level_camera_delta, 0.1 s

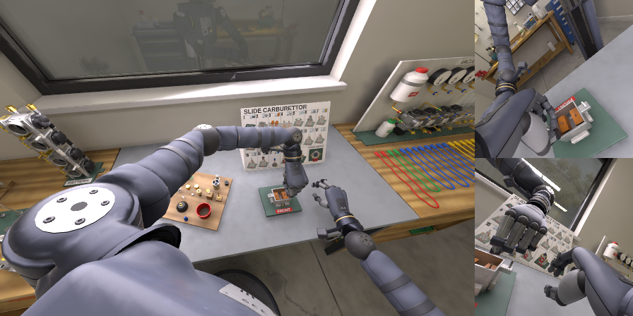R 315 561 327, -14 70 70, 8 -70 71, 23, tips 15 28 125, 24 66 125, 6 65 125, -10 40 66, -21 40 59. L 199 564 325, 1 100 -5, -15 5 99, 0, tips 17 -39 106, 20 -51 108, 7 -43 69, -10 -41 61, -21 -40 55. Base. Head 32 48. Camera 632, 0 74 67, 100 0 0

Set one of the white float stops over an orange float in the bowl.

R500500500500500500501t500500500i500500500m500500500r500500499l500500500 L500496500t500498499i500502499m500500499r500500500l500500500 B500500500
